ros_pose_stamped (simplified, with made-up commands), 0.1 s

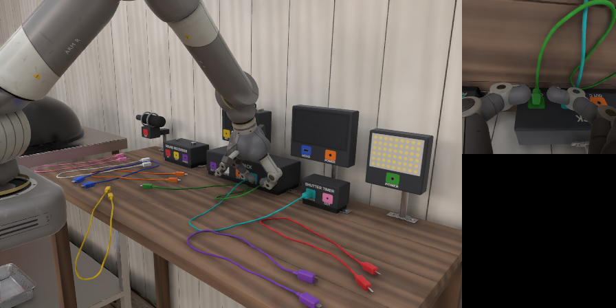R 663 -137 44, 37 5 -93, -2 100 5, 21, tips 0 -23 158, 30 125 157, 0 21 160, -30 123 157. Base. Camera -116 -783 392, 70 67 -25, 69 -72 0
pose: {position: {x: 0.6627, y: -0.1366, z: 0.0437}, orientation: {x: -0.005, y: 0.982, z: 0.026, w: 0.189}}
gripper: {position: 0.0205}
thumb: {thumb_x: 0.0000, thumb_y: -0.0230, thumb_z: 0.1579}
index: {index_x: 0.0303, index_y: 0.1246, index_z: 0.1570}
middle: {middle_x: 0.0000, middle_y: 0.0208, middle_z: 0.1603}
ring: {ring_x: -0.0303, ring_y: 0.1234, ring_z: 0.1571}
base: {forward: 0.0000, left: 0.0000, turn_left: 0.000}

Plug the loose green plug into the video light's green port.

pose: {position: {x: 0.6260, y: -0.1243, z: 0.0671}, orientation: {x: 0.080, y: 0.979, z: 0.011, w: 0.189}}
gripper: {position: 0.0208}
thumb: {thumb_x: 0.0000, thumb_y: -0.0236, thumb_z: 0.1580}
index: {index_x: 0.0303, index_y: 0.1251, index_z: 0.1572}
middle: {middle_x: 0.0000, middle_y: 0.0216, middle_z: 0.1599}
ring: {ring_x: -0.0303, ring_y: 0.1234, ring_z: 0.1572}
base: {forward: 0.0002, left: 0.0000, turn_left: 0.000}
